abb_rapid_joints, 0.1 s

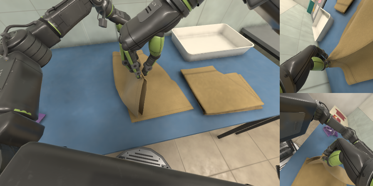R joints 102 21 -64 107 123 -77 -17, 288 47 1044, -2 3 -100, -36 93 3, 0, tips 15 36 124, 21 50 126, 4 51 127, -13 47 121, -27 49 110. L joints 90 34 -75 60 96 -63 -51, 672 198 915, 32 13 -94, -38 93 0, 0, tips 19 -46 123, 22 -61 125, 4 -49 126, -12 -49 122, -27 -51 109. Torso joints 279. Base. Head 10 55. Camera 94 13 1237, 56 10 -82, 17 -98 0
T_ROB_R: MoveAbsJ [102.1,20.9,-64.5,106.5,122.9,-77.2,-16.8], vmax, fine, tool0;
T_ROB_R: g_MoveTo 0.0;
T_ROB_R: Set_thumb [14.9,35.8,124.4];
T_ROB_R: Set_index [21.3,50.2,125.6];
T_ROB_R: Set_middle [4.0,50.6,127.0];
T_ROB_R: Set_ring [-12.7,46.6,121.4];
T_ROB_R: Set_little [-27.3,48.6,109.5];
T_ROB_L: MoveAbsJ [90.2,33.9,-75.5,60.2,95.9,-63.2,-50.7], vmax, fine, tool0;
T_ROB_L: g_MoveTo 0.0;
T_ROB_L: Set_thumb [18.8,-45.9,123.3];
T_ROB_L: Set_index [22.0,-60.5,124.7];
T_ROB_L: Set_middle [4.1,-49.1,126.4];
T_ROB_L: Set_ring [-12.5,-48.5,122.0];
T_ROB_L: Set_little [-27.1,-50.9,109.4];
Set_torso [279.2];
Set_base [0.0,0.0,0.0];
Set_head [10.0,55.0];

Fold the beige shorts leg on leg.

T_ROB_R: MoveAbsJ [103.3,17.9,-64.8,105.9,122.1,-76.0,-14.6], vmax, fine, tool0;
T_ROB_R: Set_thumb [20.9,77.9,101.3];
T_ROB_R: Set_index [18.2,25.8,113.0];
T_ROB_R: Set_middle [5.2,35.0,118.3];
T_ROB_R: Set_ring [-12.6,46.4,121.3];
T_ROB_R: Set_little [-27.6,49.0,109.4];
T_ROB_L: Set_thumb [20.8,-81.9,100.0];
T_ROB_L: Set_index [19.7,-41.0,116.1];
T_ROB_L: Set_middle [5.2,-34.6,118.0];
T_ROB_L: Set_little [-27.1,-51.5,109.4];
Set_base [-0.1,0.2,0.0];
